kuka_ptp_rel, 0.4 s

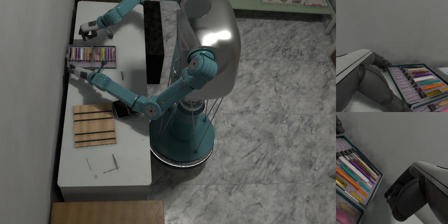R joints 62 46 -70 103 16 -62 64, 609 -231 216, 26 -8 -96, 96 3 26, 0, tips 21 44 81, 18 48 124, 6 43 75. L joints 42 9 -39 74 49 -31 39, 612 -40 199, 4 -82 -57, -100 1 -8, 96, tips 15 12 123, 21 -106 124, 4 -106 125. Torso joints 256. Base. Camera 435 1192 1598, -15 -56 -82, -99 7 13

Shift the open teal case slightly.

R: PTP_REL {A1 -0.28, A2 -2.85, A3 -2.13, A4 -3.23, A5 -2.62, A6 1.08, A7 2.20}
L: PTP_REL {A1 0.01, A2 0.02, A3 0.07, A4 0.23, A5 -0.20, A6 -0.18, A7 0.21}
SET_torso({t1 -0.9})
